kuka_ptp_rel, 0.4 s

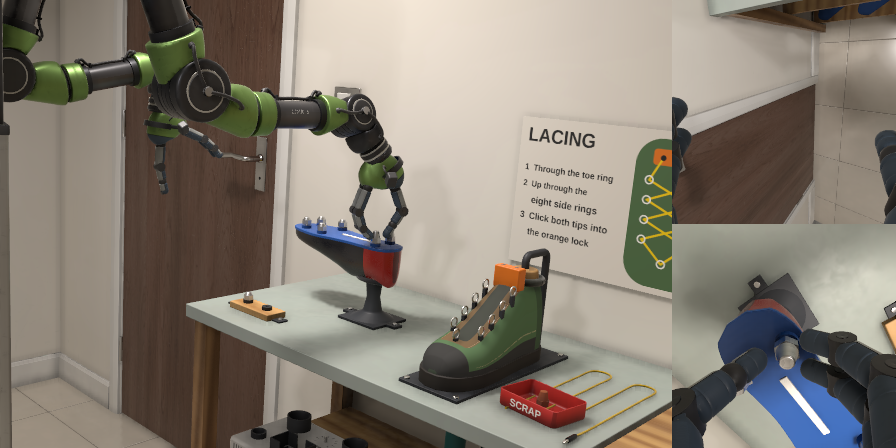R joints -11 14 75 -18 -53 -152, 616 -147 971, 0 0 -100, -98 19 0, 23, tips 0 -21 145, 12 19 146, -12 19 146. L joints 9 -24 126 0 -110 0, 362 263 1037, 53 8 -85, -84 -13 -53, 126, tips 0 75 145, 12 -74 147, -12 -74 147. Torso joints 845. Base. Camera -214 -1496 1287, 47 86 -19, 88 -47 6

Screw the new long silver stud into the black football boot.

R: PTP_REL {A1 -0.16, A2 0.45, A3 -0.80, A4 -0.89, A5 -0.45, A6 1.17}
R: GRIP(16.7)
R: SET_thumb({thumb_x 0.0, thumb_y 3.9, thumb_z 0.0})
R: SET_index({index_x 0.0, index_y -4.8, index_z 0.4})
R: SET_middle({middle_x 0.0, middle_y -4.3, middle_z -0.1})
